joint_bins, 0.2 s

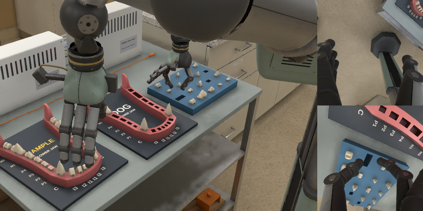R joints 43 78 -80 109 -57 -20 116, 343 -429 106, 0 0 -100, 100 -4 0, 26, tips 0 -23 145, 23 102 129, 0 21 147, -23 102 129. L joints 133 60 -129 126 -78 17 -119, 425 317 403, 0 0 -100, 0 -100 0, 126, tips 0 76 145, 23 -74 147, 0 -74 147, -23 -74 147. Torso joints 903. Base. Camera 203 929 882, 13 -83 -54, -98 -18 5

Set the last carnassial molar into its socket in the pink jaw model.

118 143 126 135 142 130 147 52 128 128 128 128 128 128 128 128 128 128 128 128 128 128 128 128 128 128 128 255 128 128 128 128 128 128 128 128 128 128 128 128 128 128 128 128
